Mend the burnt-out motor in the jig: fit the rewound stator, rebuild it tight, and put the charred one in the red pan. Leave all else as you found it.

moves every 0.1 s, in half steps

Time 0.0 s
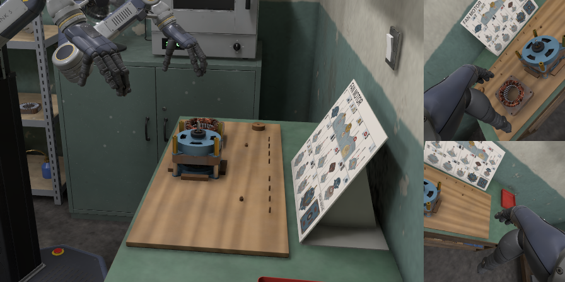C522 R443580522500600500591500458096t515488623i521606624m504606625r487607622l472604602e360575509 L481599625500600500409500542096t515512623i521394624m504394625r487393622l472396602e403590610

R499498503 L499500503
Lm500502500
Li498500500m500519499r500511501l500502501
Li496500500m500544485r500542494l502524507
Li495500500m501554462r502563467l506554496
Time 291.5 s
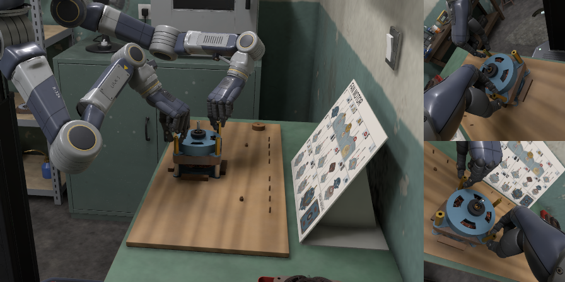C522 R480627559501600501598500480004t515534624i516561626m506544563r490541556l478542551e430607496 L509627586500600500566500575004t515467624i516440625m506456564r490460557l478459552e467583645

R500500500498428501500t500497500i499502500e465482439 L498500501500428500500e469540564
R497500499500402500500m500500501r500500501l500499501 L496500502500402500500t500501500i500498500m500500504r500500502l501501502
R496498500500392500500t500499500m500498503r500500504l500500503 L496498500500394500500t500501501i500498500r500499505l501502503
R498498501500394500500m500499507r500500507l500499504e480448439 L496496500499394498500m500500503l501502503
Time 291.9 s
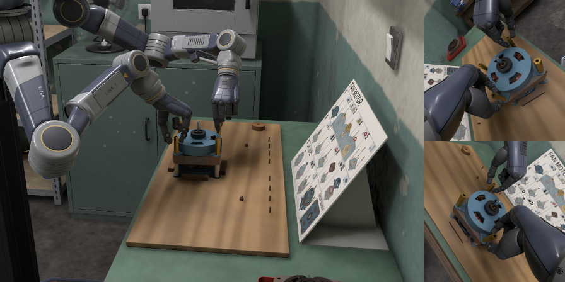C522 R480628559500600499590501545007t514531624i515563626m507543565r490540558l478541552e422601482 L509628586500600501506499600007t515468624i515437625m506456567r490459560l479460554e457594660

R500500500502400499500m500500505l501497504 L497498499497400499500t500501500m500500502r500500504l501501503
R500500500503402501500i500500499m500500503r500500504l501498504 L497500499498404501500t500501500m500500502l500500502e466532521
R500498500503402501500t501499500m500500502l501499504 L497500499500402500500m500500502r500500502l500500502
R501496502502400499500t501504500i501494500m500501505r500500503l500500503 L498498501500400500500t500496500i500505500m500500506r500500503l500500503
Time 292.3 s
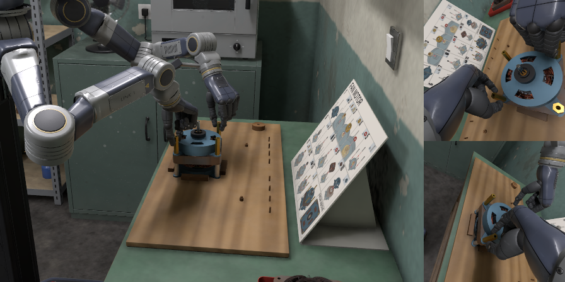C522 R480628559500600499535501594007t515530624i515563625m507543570r490540564l479539558e425591476 L509628586500600501436499577008t515470624i515437625m506456569r490459564l479461557e449602665

R499498503502398499500i500496500r500500502 L498498501500398500500
R499498503503406501500i500495500 L497498499500406500500t500495500i500505500
R498498501501442502500t499500500i500498500 L498498501502442499500t500499500i500503499
R498498501500478500500t500506498i501492498m500500499r500500499l500500499 L498500501502478499500t501493498i502509497m500500498r500500498l500499499
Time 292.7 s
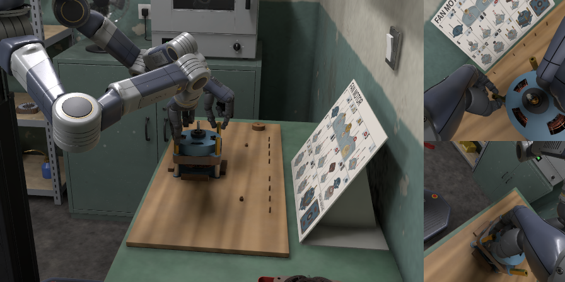C522 R480627560500600500475500597004t515533624i516559626m507544574r490540566l478539559e436587483 L509627585500600499404500527002t515466624i515440626m506456574r490459566l479461559e449606657

Rt501513496i502487495m500500497r500500497l501500497 Lt501487495i502514494m500500497r500500497l501500497
R496498502499512498500t502515495i503483493 L496500502502510499500t501485494i502515494m500500497l501500497
R498498501500552500500i503485494m500500497r500500497l501501497e467508473 L496500502503552501500t501484494i503515494m500500497r500500497l501500497e496486532
R497498499500588500500t502516494i503485494m500500497r500500497 L496500502501590502500t501485495m500500497r499500497
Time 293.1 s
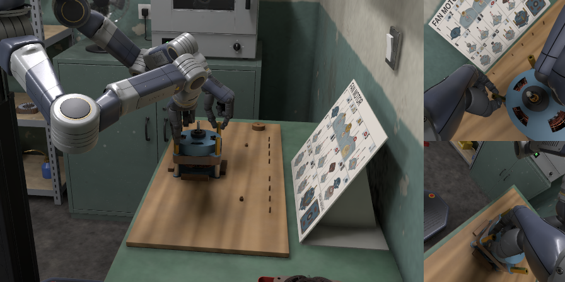C522 R480628560500600500487500599001t515535624i516557625m507544571r490540563l479539556e433588480 L509628585500600501408500538000t515464623i516442625m507456571r491459563l479461556e449604660

R496498500500600500500t502516495m500500497r500500497l501501498e436536473 L496498502498600501500m500500497l500500498
R496498500500602500500t502515495m500500497r500500497l500500498e442550492 L498498501498600501500m500500497r500500497l500500498
R496498500500600500500t503515495m500500497r500500497l500500498 L498500501500600500500
R496498500500596500500 L498498501498598501500t503485495m500500497r500499497l500499498
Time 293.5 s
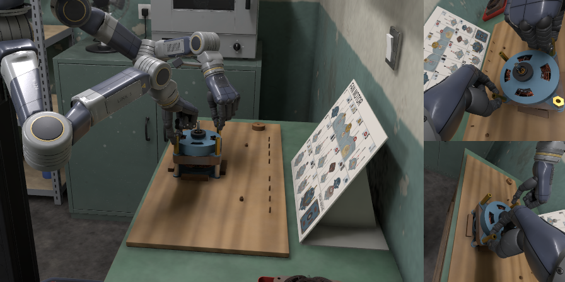C522 R480628559500600500552500586000t514536624i517557625m507544568r490540560l479540554e422596477 L509628586500600501451499587000t515464624i517442625m507456567r490460560l479461554e451598666

R496498500499598498500t504514495i502484494m500500497r500501498l500501498 L498498501498598501500
R496498502499602498500 L498498501498602501500m500500497r500499498
R496498502500604500500 L498498501500604500500m500499498r500499498l500499499
R496498502500606500500m500501498r499501499l500501499e552528580 L498498501500604500500
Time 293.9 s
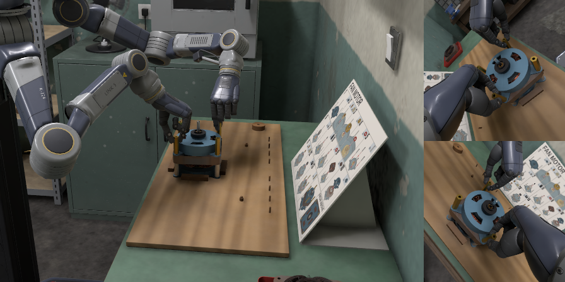C522 R480628559500600501598500517000t515536623i518558625m507544564r490541557l479541552e424605487 L509628586500600501534499594000t515464624i517442625m507456564r490458557l479460552e462588655

R494498502499586498500e556506565 L497498499498584501500
R494498502497544499500 L497498499498544501500
Rt504514495i501483493r500501499
hold
